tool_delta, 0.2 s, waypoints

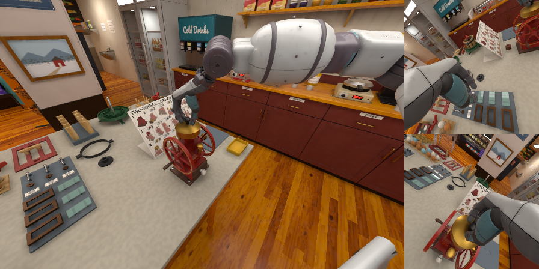R -59 279 467, 2 100 -2, -83 2 56, 27, tips 22 34 153, 34 82 154, 9 82 154. L -592 261 246, 0 100 0, -17 0 -99, 13, tips 22 -41 154, 34 -75 155, 9 -75 155. Base. Head -22 37. Camera 599, 0 61 80, 100 0 0

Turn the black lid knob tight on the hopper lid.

R499500499499501461500t500500500m500500500 L500500500500500500499t500500500i500500500m499500500 B500500500
